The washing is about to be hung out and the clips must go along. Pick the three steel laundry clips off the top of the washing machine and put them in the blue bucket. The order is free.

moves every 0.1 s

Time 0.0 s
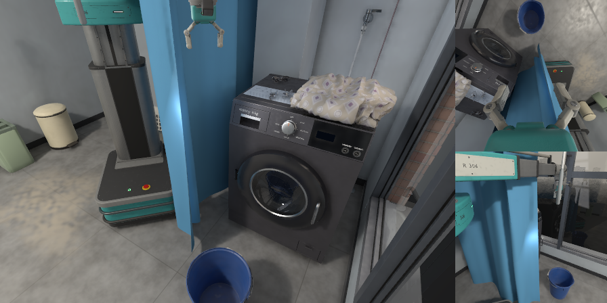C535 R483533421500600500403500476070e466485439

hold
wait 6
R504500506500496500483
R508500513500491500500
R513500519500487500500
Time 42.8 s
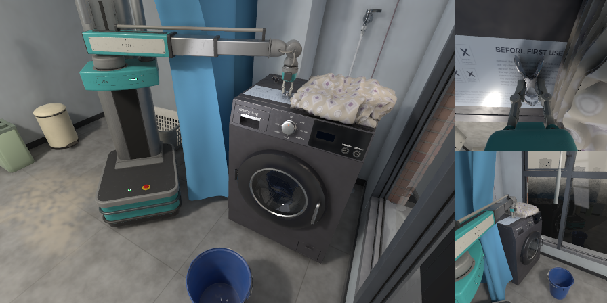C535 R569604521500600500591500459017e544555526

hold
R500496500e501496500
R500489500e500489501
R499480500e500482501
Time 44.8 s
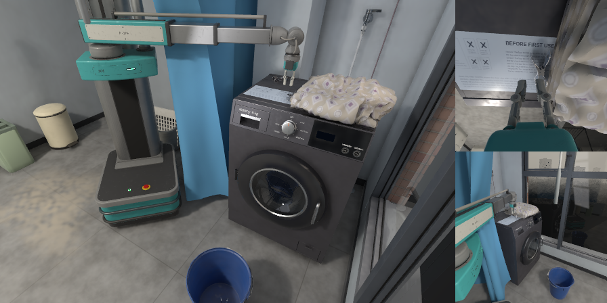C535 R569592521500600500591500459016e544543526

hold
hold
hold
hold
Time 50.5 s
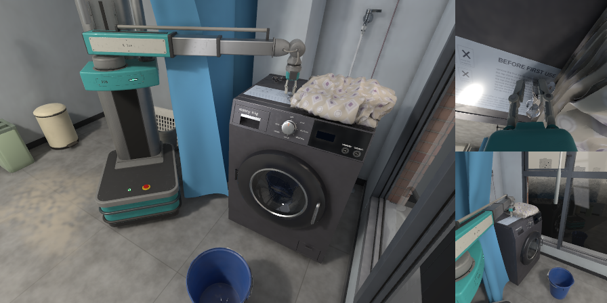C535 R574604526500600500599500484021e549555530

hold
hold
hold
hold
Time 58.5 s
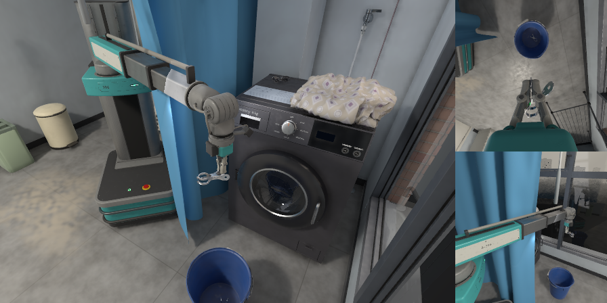C535 R494612387500600500561500421001e479562407

R500528500e501522500
R500527500e501521500
R500528500e501521500
R500528500e501522500
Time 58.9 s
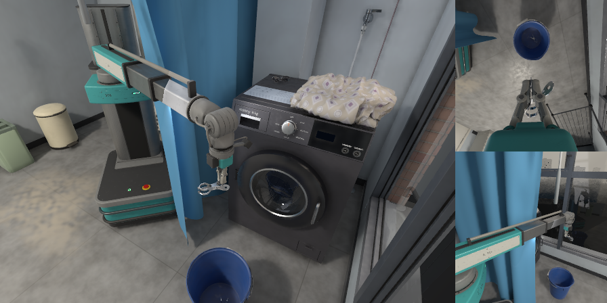C535 R494622387500600500561500421001e479572407

R500528500e501522500
R500528500e500522500
R500528500e500521500
R500528500e500521500
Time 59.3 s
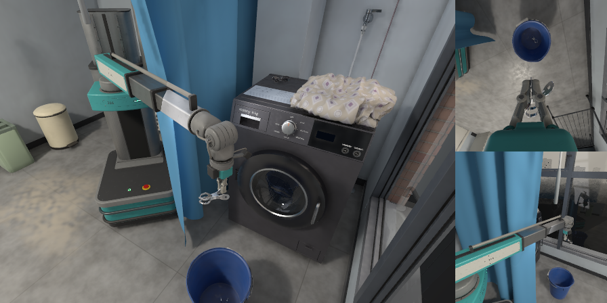C535 R494632387500600500561500421001e479582407

R500529500e500522500
R500528500e500522500
R500528500e500522500
R500528500e500521500
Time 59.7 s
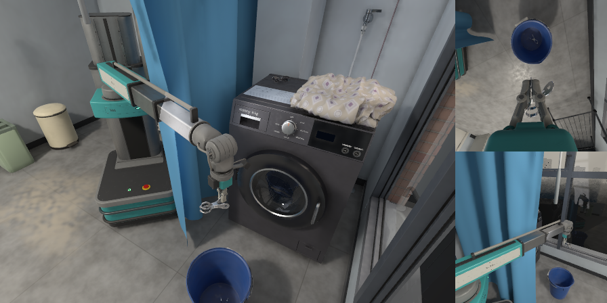C535 R494641387500600500561500421001e479592407

R500528500e500521500
R500529500e500522500
R500527500e500521500
R500527501e500522500
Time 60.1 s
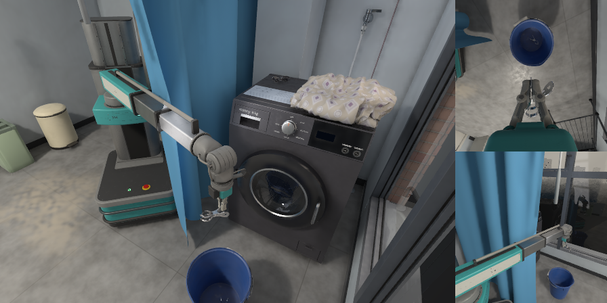C535 R494652387500600500561500421001e479602407

R500527501e500522500
R500529500e500522500
R500528500e500521499
R500527500e500522500
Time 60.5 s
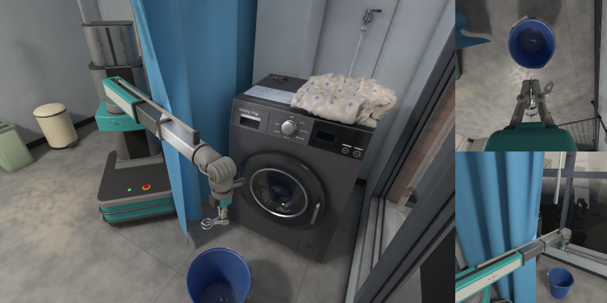C535 R494662387500600500561500421001e479612407

R500528500e500522500
R500528500e500522500
R500528500e500522500
R500528500e500521500
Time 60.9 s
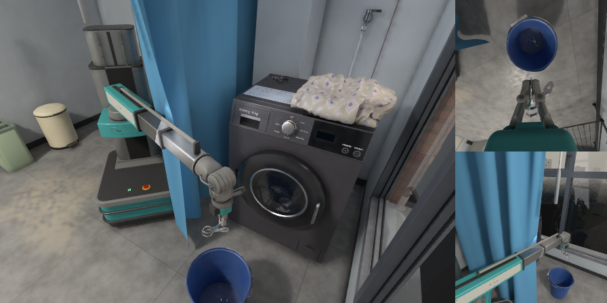C535 R494672387500600500561500421001e479622407

R500528500e500521500
R500528500e500521500
R500527500e500522500
R499526500e500521500
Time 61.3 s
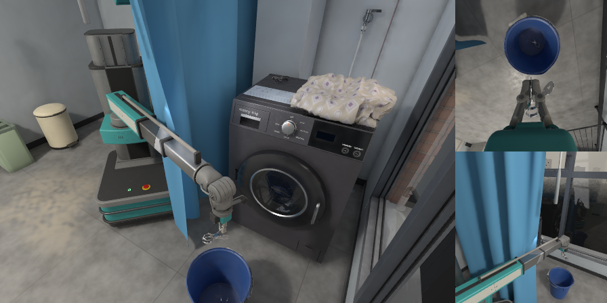C535 R494682387500600500561500421001e479632407

R499524500e500521500
R500521500e501521500
R500516500e501516500
R500510500e501510500
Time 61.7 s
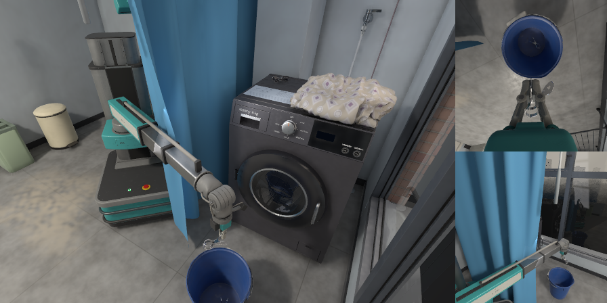C535 R494690387500600500561500421001e479641407

R500505500e501506500
R500503500e501503500
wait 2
R500499500
hold
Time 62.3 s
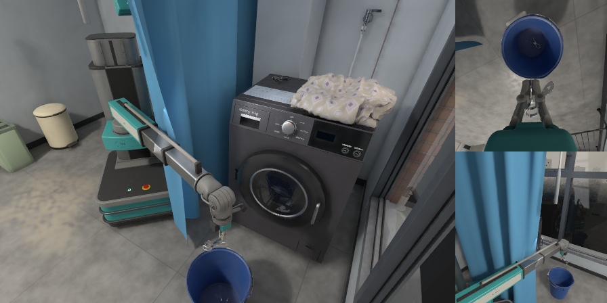C535 R494692387500600500561500421001e479643407

R500500500
R500503500e501503500
R500508500e501509500
R500514500e501514500
R500519500e501518500
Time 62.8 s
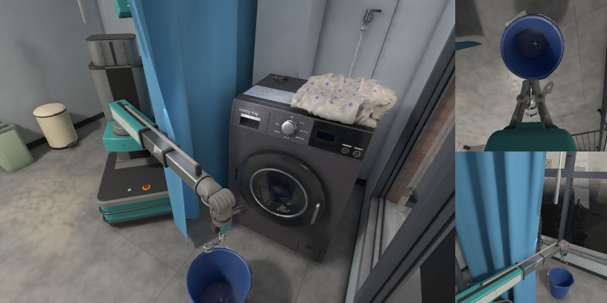C535 R494695387500600500561500421001e479646407

R500524500e501521500
R500528500e501522500
R500527500e501522500
R500528500e501522500
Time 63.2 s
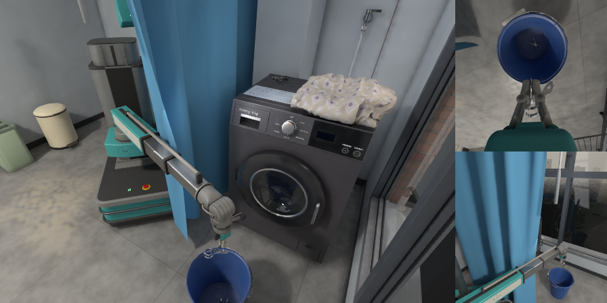C535 R494705387500600500561500421001e479656407

R500529500e500522500
R500528500e500521500
R500528500e500522500
R500527500e500521500
